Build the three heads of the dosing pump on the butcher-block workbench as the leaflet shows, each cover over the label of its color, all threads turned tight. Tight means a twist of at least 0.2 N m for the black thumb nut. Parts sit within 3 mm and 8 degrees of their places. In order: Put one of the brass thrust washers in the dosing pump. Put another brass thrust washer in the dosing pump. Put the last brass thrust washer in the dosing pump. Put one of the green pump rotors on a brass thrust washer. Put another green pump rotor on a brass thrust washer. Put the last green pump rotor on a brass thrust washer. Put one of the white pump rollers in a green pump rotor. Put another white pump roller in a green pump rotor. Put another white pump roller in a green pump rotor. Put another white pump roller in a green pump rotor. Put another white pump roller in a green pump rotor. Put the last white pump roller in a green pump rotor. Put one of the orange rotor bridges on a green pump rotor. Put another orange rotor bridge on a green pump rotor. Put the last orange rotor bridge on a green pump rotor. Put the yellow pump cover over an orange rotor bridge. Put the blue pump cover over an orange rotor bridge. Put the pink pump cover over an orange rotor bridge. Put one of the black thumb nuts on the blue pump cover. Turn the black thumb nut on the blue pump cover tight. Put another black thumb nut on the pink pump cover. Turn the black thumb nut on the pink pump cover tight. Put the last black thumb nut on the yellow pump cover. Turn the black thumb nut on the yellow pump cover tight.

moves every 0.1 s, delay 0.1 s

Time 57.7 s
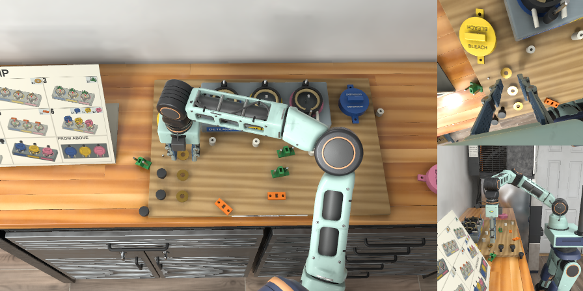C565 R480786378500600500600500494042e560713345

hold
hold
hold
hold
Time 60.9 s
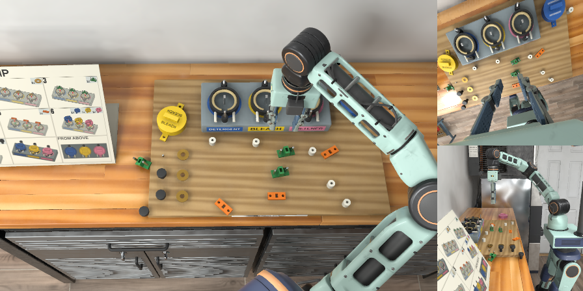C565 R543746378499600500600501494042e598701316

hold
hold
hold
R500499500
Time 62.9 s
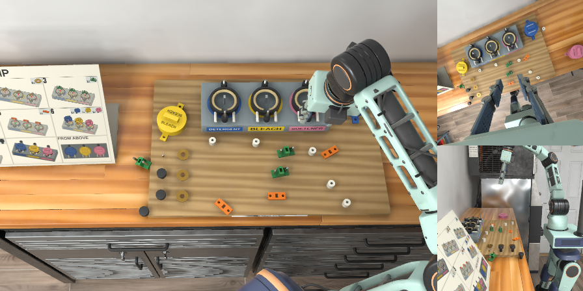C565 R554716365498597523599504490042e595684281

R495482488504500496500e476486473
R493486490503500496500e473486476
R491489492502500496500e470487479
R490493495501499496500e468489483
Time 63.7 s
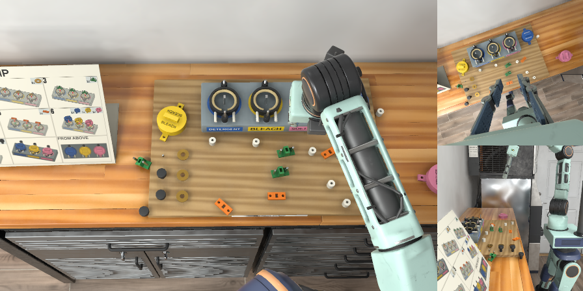C565 R546709360509596528599493492042e570673263

R490513508497500497500e471495506
R491516510496499498500e473496508
R494518511495499499500e475496512
R496520512495500500500e479497515
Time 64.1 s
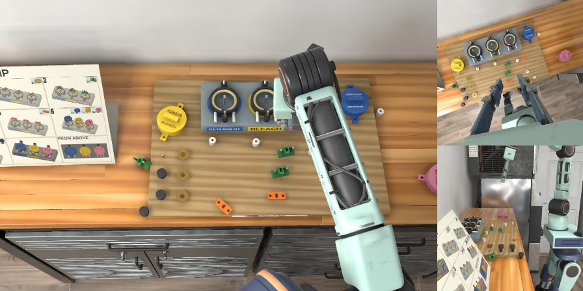C565 R542715364513597522599488494042e557671265

R498522512495500500500e482499516
R499523512495500501500e485499518
R500523512494500502500e488500519
R502523511495500503500
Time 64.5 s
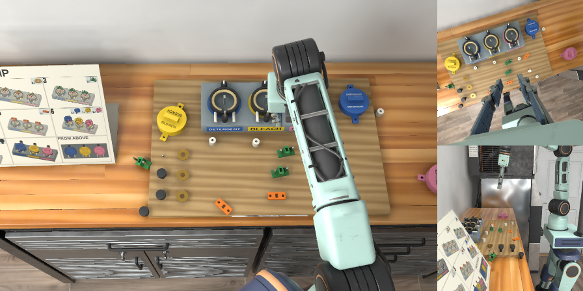C565 R541726370512598514599489495042e549670272

R503522511495500503500
R504521510496500503500
R504520509496500503500
R504518507496501504500
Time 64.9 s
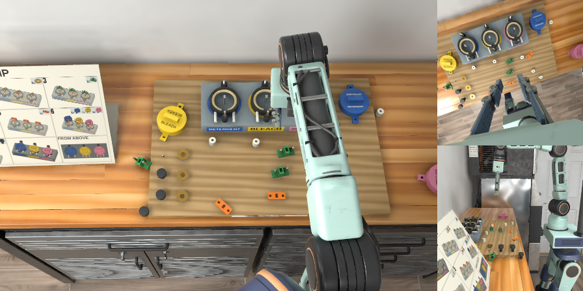C565 R542736375507600506600493496042e545670280

R504516507497501504500e503502513
R504514506498500503500
R505512504498501502500
R502510503498500502500
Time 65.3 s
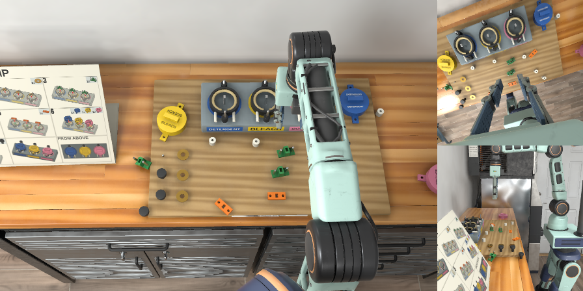C565 R544742377502600501600498495042e545671286

R501507503499500502500
R502504501
R502502500
hold
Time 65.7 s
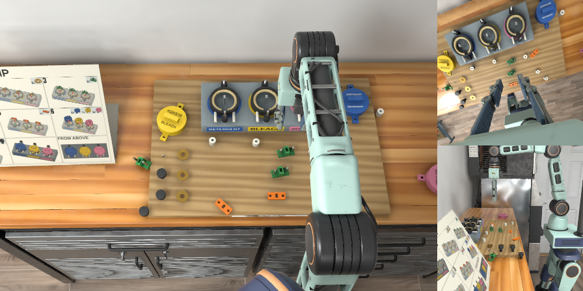C565 R545745378500600500600500494042e546672289

hold
R491504497501502499500
R481509492502505498500
R469514486504507496500
R460518483506509495500
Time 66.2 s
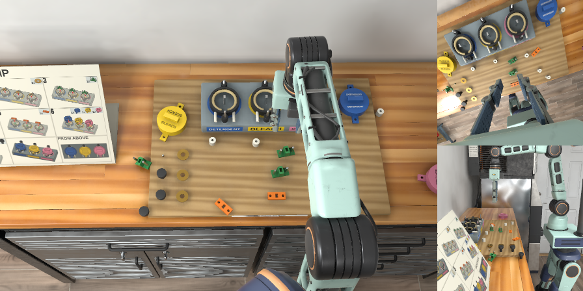C565 R541747377501600501600499491042e545671287

R455520481506511494500
R455520481506511495500
R456520482507511495500
R455521481507511496500
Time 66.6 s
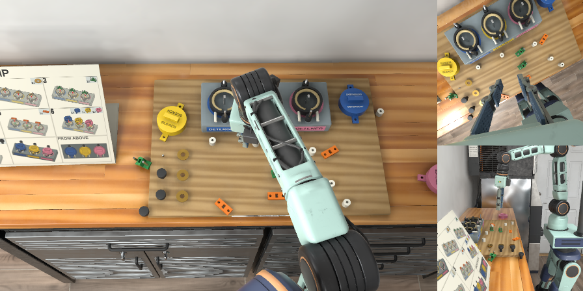C565 R522756368511599509596492475042e544670279

R453521480507511496500
R454521481507511496500
R454521481508511497500
R454520481508510497500
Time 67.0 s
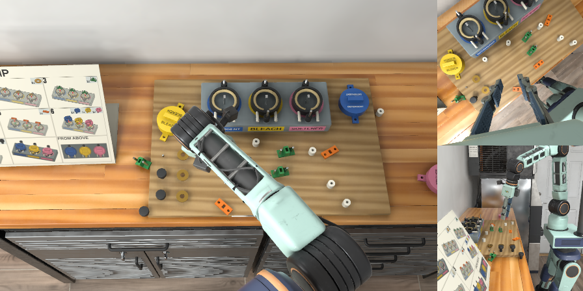C565 R502765359521596517590488458042e540671281

R454520481508510497500
R453520481508511497500
R455520481508510498500
R454521481509510498500
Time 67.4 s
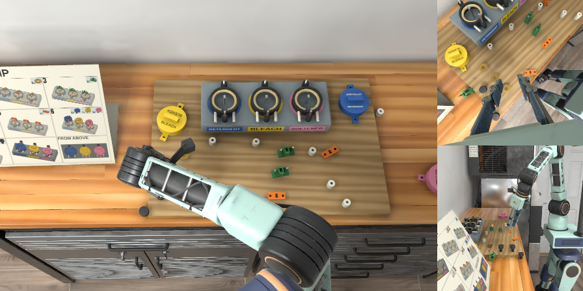C565 R482774350530592524581488443042e529674289

R453520481510510498500
R453520481510510498500
R454520480509509499500
R458519482509508499500
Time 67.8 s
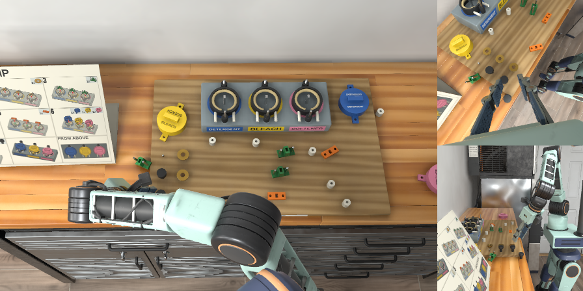C565 R461784341539586531571493430042e510682297

R466515486507507499500
R476511490505505499500
R489505495503502500500
hold
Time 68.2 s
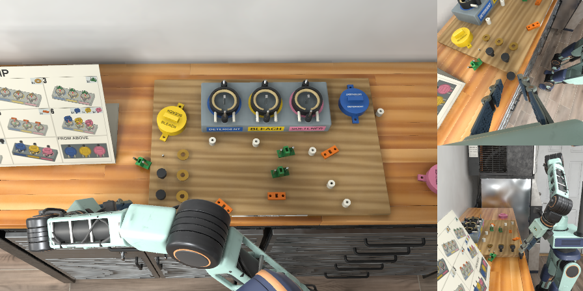C565 R446791335546581536562499422042e493693297

hold
hold
R504498507496497501500
R511494515493494502500
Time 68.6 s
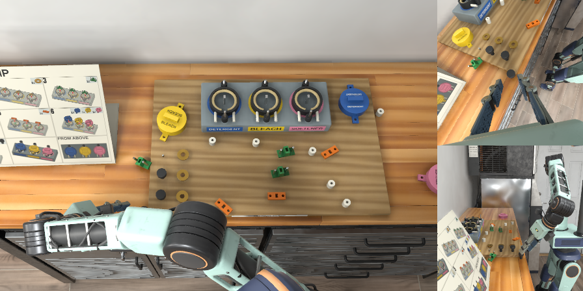C565 R446791334545581537562500422042e492693297

R518492523490490503500
R521493528487487504500e535484515
R523495532485485504500
R526496536485484505500
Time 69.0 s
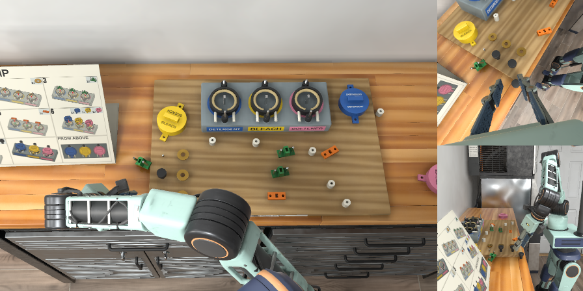C565 R452788343536588530573493432042e504687301

R527497536485482506500
R527499536486481507500
R526501537487481507500
R526502537487481508500
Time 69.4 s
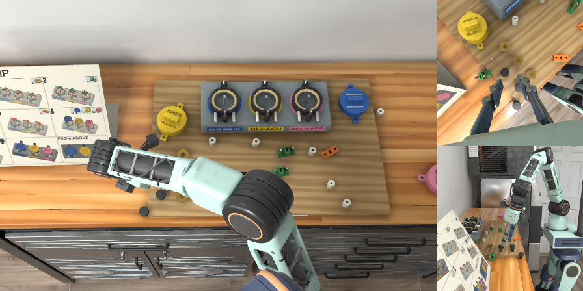C565 R463787360520596517589489456042e519682307

R525502535488481509500
R523503533490483508500e527507524
R518503526493486506500
R512502518495490505500
